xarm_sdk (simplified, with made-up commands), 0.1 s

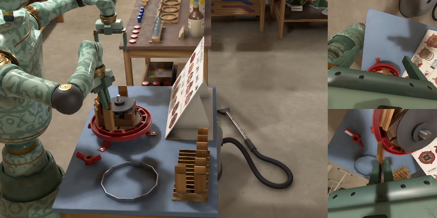R 407 -159 1010, 18 -12 -98, 59 81 0, 8. L 407 243 1056, 0 0 -100, 99 -11 0, 110. Base. Camera 602 -1648 1915, 1 85 -53, 100 -4 -4
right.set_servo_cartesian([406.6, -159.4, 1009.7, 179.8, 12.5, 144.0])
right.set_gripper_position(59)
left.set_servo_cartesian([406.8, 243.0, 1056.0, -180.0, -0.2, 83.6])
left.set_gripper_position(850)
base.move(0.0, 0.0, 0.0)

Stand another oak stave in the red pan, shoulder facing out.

right.set_servo_cartesian([387.6, -131.3, 1007.3, 180.0, 11.8, 143.2])
right.set_gripper_position(0)
left.set_servo_cartesian([406.8, 243.1, 1056.0, -180.0, -0.1, 83.6])
